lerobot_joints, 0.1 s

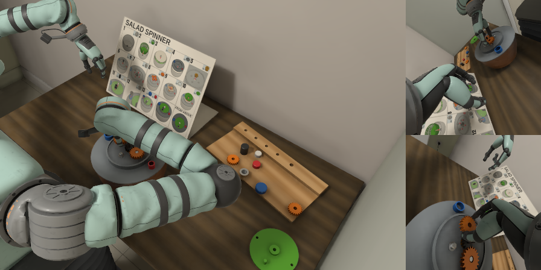R joints 71 44 -61 135 79 -96 86, 362 -7 165, 0 0 -100, 71 71 0, 20, tips 13 17 105, 12 61 106, 6 37 53. L joints 62 72 -40 106 134 -85 -11, 465 206 226, 0 0 -100, -17 99 0, 24, tips 13 -14 104, 13 -64 105, 6 -36 62. Torso joints 242. Base. Camera -8 -572 878, 54 40 -74, 62 -78 3
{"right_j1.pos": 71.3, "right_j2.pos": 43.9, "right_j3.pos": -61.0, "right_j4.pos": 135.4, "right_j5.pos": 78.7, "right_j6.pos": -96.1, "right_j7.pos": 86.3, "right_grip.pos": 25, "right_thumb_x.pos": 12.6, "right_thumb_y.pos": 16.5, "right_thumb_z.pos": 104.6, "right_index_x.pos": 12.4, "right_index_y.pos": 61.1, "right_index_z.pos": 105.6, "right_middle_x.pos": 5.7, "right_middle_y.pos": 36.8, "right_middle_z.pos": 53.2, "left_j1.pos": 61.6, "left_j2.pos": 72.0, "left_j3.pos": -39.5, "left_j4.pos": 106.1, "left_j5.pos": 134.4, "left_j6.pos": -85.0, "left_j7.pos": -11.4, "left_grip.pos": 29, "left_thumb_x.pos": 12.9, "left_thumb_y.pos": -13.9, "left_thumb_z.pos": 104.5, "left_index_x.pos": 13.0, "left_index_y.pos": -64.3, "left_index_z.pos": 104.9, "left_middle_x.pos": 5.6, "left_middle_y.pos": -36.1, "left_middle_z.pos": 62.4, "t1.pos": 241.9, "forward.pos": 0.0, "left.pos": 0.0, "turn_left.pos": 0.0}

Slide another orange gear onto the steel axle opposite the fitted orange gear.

{"right_j1.pos": 70.4, "right_j2.pos": 43.7, "right_j3.pos": -61.4, "right_j4.pos": 135.3, "right_j5.pos": 77.4, "right_j6.pos": -95.7, "right_j7.pos": 85.9, "right_grip.pos": 6, "right_thumb_x.pos": 13.5, "right_thumb_y.pos": 28.4, "right_thumb_z.pos": 102.6, "right_index_x.pos": 13.7, "right_index_y.pos": 49.6, "right_index_z.pos": 103.5, "right_middle_x.pos": 5.6, "right_middle_y.pos": 36.9, "right_middle_z.pos": 53.1, "left_j1.pos": 61.6, "left_j2.pos": 72.0, "left_j3.pos": -39.5, "left_j4.pos": 106.1, "left_j5.pos": 134.4, "left_j6.pos": -85.0, "left_j7.pos": -11.4, "left_grip.pos": 30, "left_thumb_x.pos": 12.7, "left_thumb_y.pos": -13.1, "left_thumb_z.pos": 104.7, "left_index_x.pos": 13.0, "left_index_y.pos": -64.9, "left_index_z.pos": 104.9, "left_middle_x.pos": 5.6, "left_middle_y.pos": -36.2, "left_middle_z.pos": 62.5, "t1.pos": 241.9, "forward.pos": 0.0, "left.pos": 0.1, "turn_left.pos": 0.0}
